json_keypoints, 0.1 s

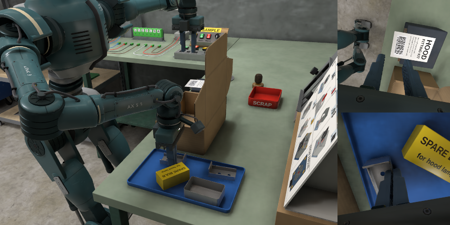R 458 -155 20, 1 0 -100, 11 -99 0, 1. L 336 286 210, 0 0 -100, 100 1 0, 30. Base. Camera 775 -797 549, -39 79 -46, 91 42 -5
{"right": {"points": [456.9, -154.7, 140.0, 456.7, -144.5, 20.0, 459.0, -165.8, 20.1]}, "left": {"points": [336.4, 286.7, 330.3, 360.9, 286.6, 210.2, 311.1, 286.2, 210.3]}, "base": [0.0, 0.0, 0.000]}

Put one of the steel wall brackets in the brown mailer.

{"right": {"points": [456.8, -154.7, 153.0, 456.8, -145.0, 33.0, 458.9, -165.3, 33.1]}, "left": {"points": [336.4, 286.5, 330.3, 360.9, 286.4, 210.2, 311.1, 286.0, 210.4]}, "base": [0.0, 0.1, 0.000]}
